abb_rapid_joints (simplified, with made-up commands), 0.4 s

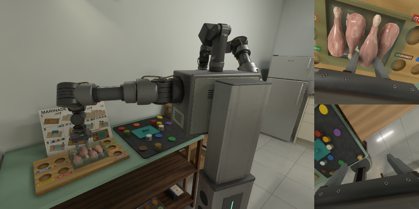R joints 133 25 -128 88 -74 38 145, 561 -279 1178, 0 0 -100, 0 -100 0, 110. L joints 84 81 -110 86 -64 1 116, 364 646 842, 0 0 -100, -35 94 0, 41. Torso joints 766. Base. Camera -564 490 1402, 90 -31 -30, -31 -95 3
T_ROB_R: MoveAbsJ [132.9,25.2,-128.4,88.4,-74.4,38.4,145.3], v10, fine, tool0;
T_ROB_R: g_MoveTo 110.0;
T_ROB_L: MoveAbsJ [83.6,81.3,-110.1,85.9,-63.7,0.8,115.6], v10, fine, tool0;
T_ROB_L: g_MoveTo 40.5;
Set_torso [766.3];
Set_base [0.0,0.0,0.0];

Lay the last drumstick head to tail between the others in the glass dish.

T_ROB_L: MoveAbsJ [79.6,79.5,-111.2,83.6,-58.6,1.3,115.5], v80, fine, tool0;
T_ROB_L: g_MoveTo 30.6;
